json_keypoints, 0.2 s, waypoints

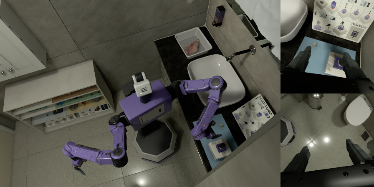R 192 -570 321, 43 1 -90, 65 -70 30, 94. L 432 328 288, 9 74 -67, 99 -12 0, 80. Base. Camera 664 -180 1705, -48 12 -87, 48 86 -14
{"right": {"points": [140.3, -571.2, 428.8, 155.6, -530.1, 303.4, 229.3, -609.7, 338.1]}, "left": {"points": [420.8, 238.8, 367.7, 481.4, 321.4, 287.4, 381.8, 333.7, 287.7]}, "base": [0.0, 0.0, 0.000]}

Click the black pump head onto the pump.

{"done": true}
